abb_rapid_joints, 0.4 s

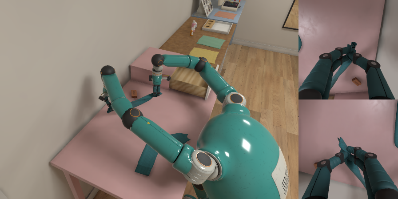R joints 126 63 -67 92 103 -104 -66, 544 -157 149, -1 0 -100, -59 81 0, 0, tips 0 -8 145, 12 4 147, -12 4 147. L joints 135 36 -80 39 -80 102 34, 675 106 155, 1 0 -100, 100 2 1, 0, tips 0 8 145, 12 -3 146, -12 -4 146. Torso joints 309. Base. Camera 12 728 949, 42 -64 -64, -82 -57 2
T_ROB_R: MoveAbsJ [125.8,62.8,-67.0,91.6,103.0,-104.0,-66.2], vmax, fine, tool0;
T_ROB_R: g_MoveTo 0.0;
T_ROB_R: Set_thumb [0.0,-7.7,145.4];
T_ROB_R: Set_index [11.5,3.8,146.6];
T_ROB_R: Set_middle [-11.5,4.3,146.9];
T_ROB_L: MoveAbsJ [135.1,36.3,-79.7,38.7,-80.3,101.5,34.1], vmax, fine, tool0;
T_ROB_L: g_MoveTo 0.0;
T_ROB_L: Set_thumb [0.0,7.9,144.6];
T_ROB_L: Set_index [11.5,-3.2,145.8];
T_ROB_L: Set_middle [-11.5,-3.9,146.3];
Set_torso [309.3];
Set_base [0.0,0.0,0.0];

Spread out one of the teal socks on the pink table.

T_ROB_R: MoveAbsJ [125.7,63.0,-67.0,91.7,103.0,-103.9,-66.3], vmax, fine, tool0;
T_ROB_R: Set_thumb [0.0,18.8,129.5];
T_ROB_R: Set_index [11.5,-16.2,135.4];
T_ROB_R: Set_middle [-11.5,-17.7,135.2];
T_ROB_L: MoveAbsJ [135.2,36.1,-79.7,38.4,-80.3,101.6,34.1], vmax, fine, tool0;
T_ROB_L: Set_thumb [0.0,-17.6,129.2];
T_ROB_L: Set_index [11.5,15.3,135.3];
T_ROB_L: Set_middle [-11.5,17.3,134.5];
Set_base [-3.8,-20.6,3.2];
